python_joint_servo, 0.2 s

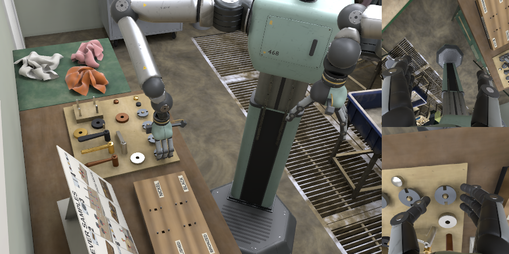R joints 81 79 -123 124 -55 -23 89, 301 -383 46, 0 -1 -100, 78 63 -1, 61, tips 0 -41 145, 23 38 146, 0 38 146, -23 38 146. L joints 129 33 -96 125 -84 35 -88, 394 116 428, 0 0 -100, 0 -100 0, 126, tips 0 76 145, 23 -74 147, 0 -74 147, -23 -74 147. Torso joints 878. Base. Camera 1307 -10 1160, -71 -18 -68, -31 95 6
right.servo_j([1.421, 1.382, -2.141, 2.162, -0.962, -0.408, 1.557])
right.gripper.move(0.061)
right.move_thumb(0.000, -0.041, 0.145)
right.move_index(0.023, 0.038, 0.146)
right.move_middle(0.000, 0.038, 0.146)
right.move_ring(-0.023, 0.038, 0.146)
left.servo_j([2.247, 0.576, -1.679, 2.181, -1.459, 0.614, -1.533])
left.gripper.move(0.126)
left.move_thumb(0.000, 0.076, 0.145)
left.move_index(0.023, -0.074, 0.147)
left.move_middle(0.000, -0.074, 0.147)
left.move_ring(-0.023, -0.074, 0.147)
torso.move(0.878)
base.move(0.000, 0.000, 0.000)

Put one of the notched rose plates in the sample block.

right.servo_j([1.368, 1.370, -2.123, 2.138, -0.922, -0.421, 1.534])
right.move_thumb(0.000, -0.040, 0.145)
left.servo_j([2.248, 0.578, -1.678, 2.183, -1.458, 0.614, -1.531])
